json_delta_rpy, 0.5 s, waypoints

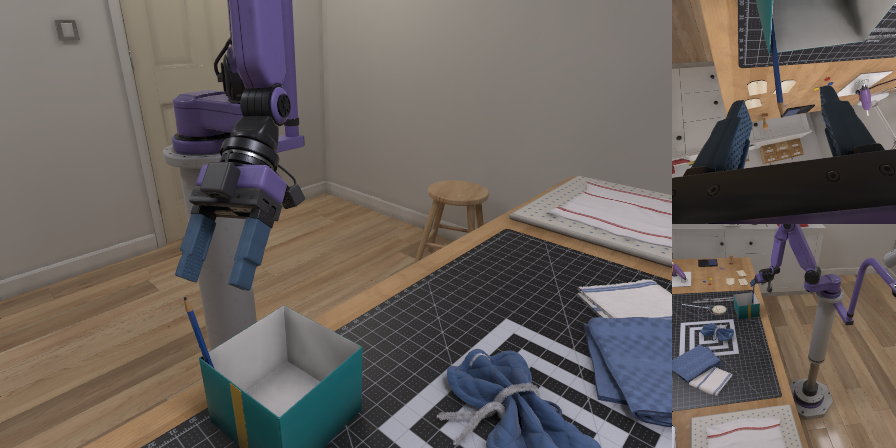R 390 -202 188, 33 -61 -72, 92 37 11, 64. Camera 789 -384 434, -67 61 -41, 68 73 -1

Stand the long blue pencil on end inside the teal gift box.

{"arm": {"position": {"x": -18.4, "y": 32.0, "z": 71.3}, "rotation": {"roll": 0.3, "pitch": -0.1, "yaw": -0.3}, "grip": 0.70}}
